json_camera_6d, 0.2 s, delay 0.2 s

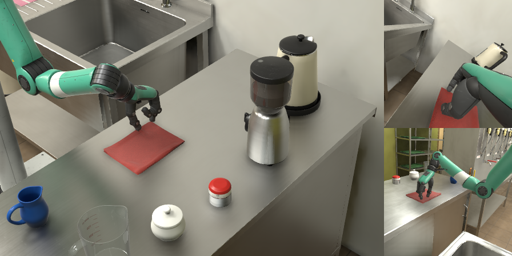R -149 -23 1817, 6 78 63, 73 -46 50, 22, tips 21 29 153, 22 87 155, 9 55 93. Camera 2027, -4 -79 -61
{"arm": {"position": [-0.149, -0.023, 1.817], "rotation": [-0.680, -0.431, 0.593, 0.731, -0.461, 0.503], "gripper": 0.022, "thumb": [0.021, 0.029, 0.153], "index": [0.022, 0.087, 0.155], "middle": [0.009, 0.055, 0.093]}}

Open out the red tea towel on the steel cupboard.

{"arm": {"position": [-0.149, -0.016, 1.822], "rotation": [-0.680, -0.431, 0.593, 0.731, -0.468, 0.497], "gripper": 0.023, "thumb": [0.021, 0.028, 0.153], "index": [0.022, 0.087, 0.155], "middle": [0.008, 0.055, 0.093]}}
